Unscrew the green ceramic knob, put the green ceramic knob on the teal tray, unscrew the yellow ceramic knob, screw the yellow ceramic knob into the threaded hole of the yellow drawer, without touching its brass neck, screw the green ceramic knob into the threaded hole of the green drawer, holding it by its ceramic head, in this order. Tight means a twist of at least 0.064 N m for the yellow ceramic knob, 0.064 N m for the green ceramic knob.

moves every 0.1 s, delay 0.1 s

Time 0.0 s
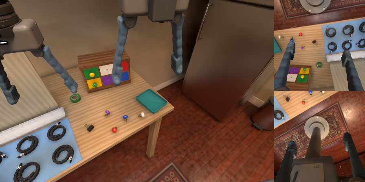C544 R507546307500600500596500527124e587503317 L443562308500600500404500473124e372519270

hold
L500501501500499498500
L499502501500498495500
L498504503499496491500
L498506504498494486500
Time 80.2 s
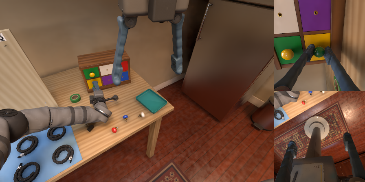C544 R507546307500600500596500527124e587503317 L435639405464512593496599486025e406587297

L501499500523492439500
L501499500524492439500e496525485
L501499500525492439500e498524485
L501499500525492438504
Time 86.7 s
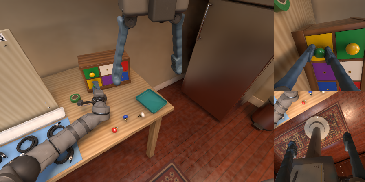C544 R507546307500600500596500526124e587503317 L435639406465513593510402518023e413619276

hold
hold
hold
hold
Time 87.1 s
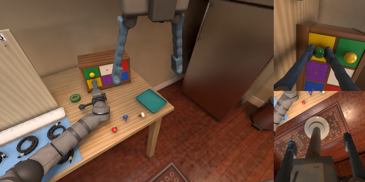C544 R507546307500600500596500527124e587503317 L435639406465512593498401512033e413620275

hold
L500501499499500503500
L500501499492502520500
L500501499485505539500
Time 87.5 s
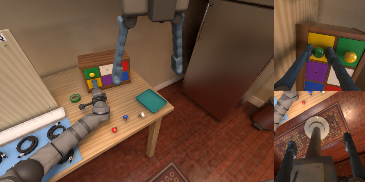C544 R507546307500600500596500527124e587503317 L435639406465512593501401514034e413619276

L500500499480507551500e485481513
L500500499479508555500e485479515
L501500499478507556500e487478515
L500500498478507557500e490479515
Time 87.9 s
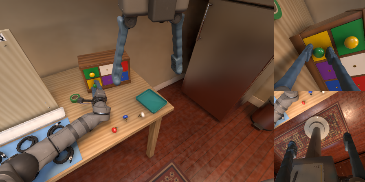C544 R507546307500600500596500527124e587503317 L435639405465512593552420530034e409614279

L501500499478507557500e491478515
L500500499478507553500
L499499500481505534500
L499499501483503513500
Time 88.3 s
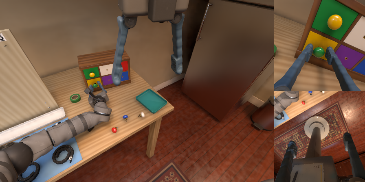C544 R507546307500600500596500527124e587503317 L436639405464512593591483537034e406607285

L499498501483501499500
L500498501482500494500
L500498501483500493500
L501498501485500494500
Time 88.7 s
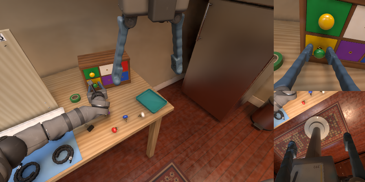C544 R507546307500600500596500527124e587503317 L435639405465532588593500536034e402600288

L500499501490500496500
hold
hold
L500500500500500500483
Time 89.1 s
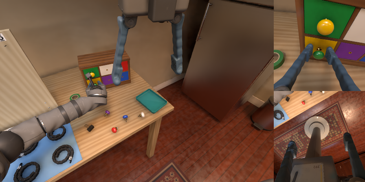C544 R507546307500600500596500527124e587503317 L435638405467543584593500536034e402598289

hold
hold
hold
hold
hold
